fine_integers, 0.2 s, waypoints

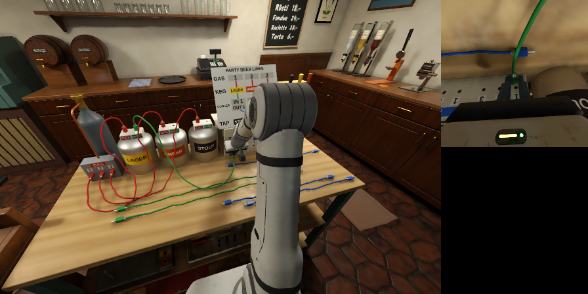R 634 -95 862, 48 1 -88, -4 100 0, 15. Base. Camera 8 129 1396, 78 -20 -60, -24 -97 0
63395,-9501,86241,-472,26399,82,1487,0,0,0

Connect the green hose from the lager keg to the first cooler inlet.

63832,-9451,86281,-494,26400,74,32,10,-1,-1
